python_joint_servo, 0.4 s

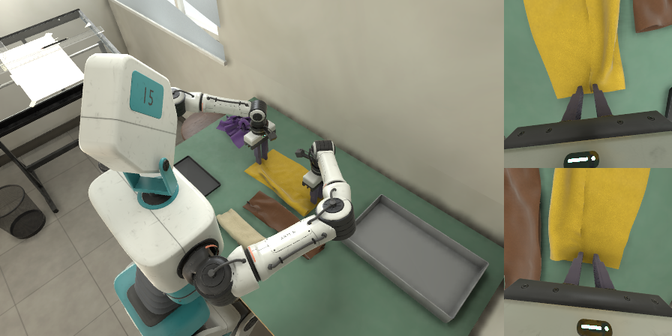R joints 97 20 -110 71 -78 76 -43, 554 -129 16, 0 0 -100, 100 1 0, 24. L joints 93 27 -103 76 96 -79 -42, 547 161 17, 0 0 -100, -100 -1 0, 24. Torso joints 273. Base. Camera -42 -532 1025, 40 52 -76, 74 -67 -7
right.servo_j([1.693, 0.357, -1.927, 1.243, -1.354, 1.318, -0.745])
right.gripper.move(0.024)
left.servo_j([1.630, 0.477, -1.806, 1.329, 1.670, -1.384, -0.725])
left.gripper.move(0.024)
torso.move(0.273)
base.move(0.000, 0.000, 0.000)

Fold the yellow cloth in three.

right.servo_j([1.712, 0.355, -1.915, 1.228, -1.342, 1.345, -0.759])
right.gripper.move(0.027)
left.servo_j([1.648, 0.473, -1.791, 1.313, 1.682, -1.412, -0.738])
left.gripper.move(0.027)
